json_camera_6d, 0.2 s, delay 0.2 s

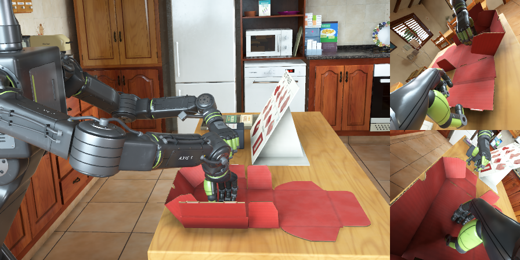R 54 203 1141, 4 96 27, 20 -27 94, 33, tips 17 22 124, 21 69 125, 4 71 125, -12 72 122, -28 74 109. L 95 105 1425, 15 99 3, -38 3 92, 27, tips 19 -18 106, 16 -77 108, 6 -44 75, -10 -40 66, -21 -39 60. Base. Camera 518, -4 -96 -27
{"right": {"position": [0.054, 0.203, 1.141], "rotation": [-0.980, -0.014, 0.201, 0.197, -0.273, 0.942], "gripper": 0.033, "thumb": [0.017, 0.022, 0.124], "index": [0.021, 0.069, 0.125], "middle": [0.004, 0.071, 0.125], "ring": [-0.012, 0.072, 0.122], "little": [-0.028, 0.074, 0.109]}, "left": {"position": [0.095, 0.105, 1.425], "rotation": [-0.912, 0.146, -0.384, -0.384, 0.030, 0.923], "gripper": 0.027, "thumb": [0.019, -0.018, 0.106], "index": [0.016, -0.077, 0.108], "middle": [0.006, -0.044, 0.075], "ring": [-0.010, -0.040, 0.066], "little": [-0.021, -0.039, 0.060]}, "base": [0.000, 0.000, 0.000]}

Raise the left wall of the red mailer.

{"right": {"position": [0.051, 0.222, 1.145], "rotation": [-0.981, -0.018, 0.195, 0.192, -0.279, 0.941], "gripper": 0.017, "thumb": [0.016, 0.033, 0.123], "index": [0.021, 0.066, 0.125], "middle": [0.004, 0.069, 0.125], "ring": [-0.012, 0.072, 0.121], "little": [-0.028, 0.074, 0.109]}, "left": {"position": [0.096, 0.137, 1.424], "rotation": [-0.913, 0.146, -0.380, -0.392, -0.062, 0.918], "gripper": 0.029, "thumb": [0.017, -0.016, 0.107], "index": [0.016, -0.077, 0.107], "middle": [0.006, -0.044, 0.074], "ring": [-0.010, -0.040, 0.066], "little": [-0.021, -0.039, 0.060]}, "base": [0.000, 0.000, 0.000]}
